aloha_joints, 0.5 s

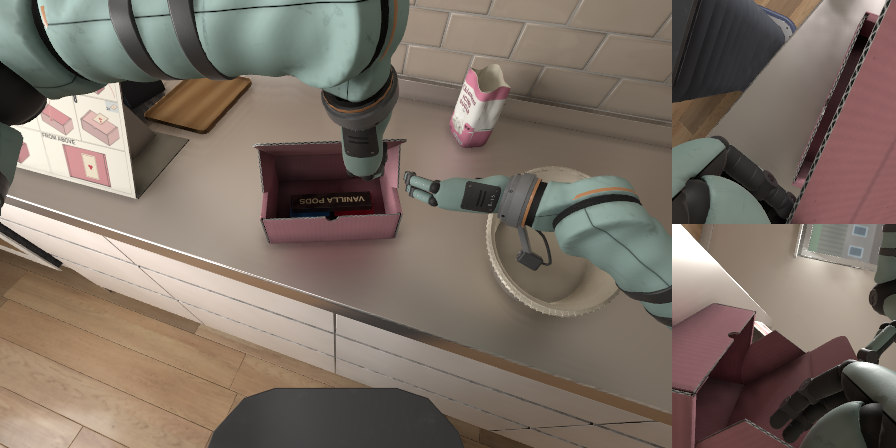R joints 20 56 -16 135 77 -44 -45, 437 -135 144, 81 26 -53, -14 96 26, 32, tips 13 17 105, 18 62 105, 3 62 105. L joints 101 36 -64 111 116 -99 -67, 432 -50 225, 77 -35 -54, 58 0 82, 0, tips 12 -31 104, 17 -43 106, 3 -43 103. Torso joints 262. Base. Head 0 49. Camera 123 -1 488, 57 0 -82, 0 -100 0
[1.758, 0.633, -1.119, 1.942, 2.019, -1.729, -1.170, 0.00, 0.012, -0.031, 0.104, 0.017, -0.043, 0.106, 0.003, -0.043, 0.103, 0.342, 0.984, -0.272, 2.365, 1.339, -0.763, -0.790, 0.40, 0.013, 0.017, 0.105, 0.018, 0.062, 0.105, 0.003, 0.062, 0.105, 0.262, 0.000, 0.000, 0.000, 0.001, 0.855]

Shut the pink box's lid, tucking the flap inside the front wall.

[1.744, 0.627, -1.103, 1.941, 2.019, -1.750, -1.164, 0.00, 0.014, -0.043, 0.099, 0.017, -0.033, 0.102, 0.003, -0.042, 0.103, 0.653, 0.995, -0.332, 1.772, 2.407, -1.119, -1.301, 0.93, 0.013, -0.006, 0.104, 0.017, 0.085, 0.105, 0.003, 0.085, 0.105, 0.262, 0.000, 0.000, 0.000, 0.001, 0.855]
